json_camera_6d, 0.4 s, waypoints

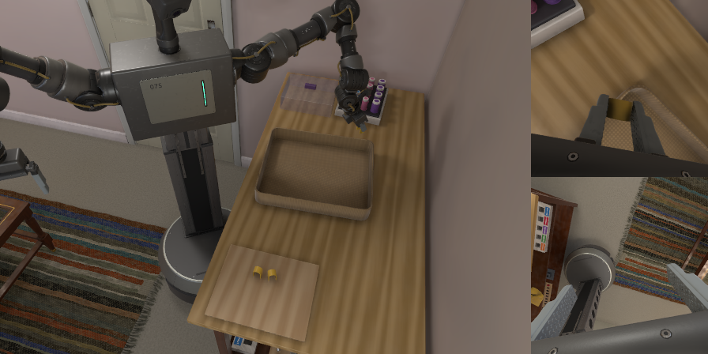R -593 40 921, -1 66 75, -96 21 -20, 110. L 393 -210 1579, 46 43 77, 37 70 -61, 27. Base. Camera 1194, 1 -66 -75
{"right": {"position": [-0.593, 0.040, 0.921], "rotation": [0.291, 0.721, -0.629, -0.957, 0.214, -0.197], "gripper": 0.110}, "left": {"position": [0.393, -0.210, 1.579], "rotation": [0.805, -0.571, -0.158, 0.374, 0.696, -0.613], "gripper": 0.027}, "base": [0.000, 0.000, 0.000]}

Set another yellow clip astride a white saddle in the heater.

{"right": {"position": [-0.593, 0.040, 0.921], "rotation": [0.291, 0.721, -0.628, -0.957, 0.214, -0.198], "gripper": 0.110}, "left": {"position": [0.387, -0.322, 1.676], "rotation": [0.576, -0.816, 0.052, 0.749, 0.501, -0.434], "gripper": 0.021}, "base": [0.000, 0.000, 0.000]}
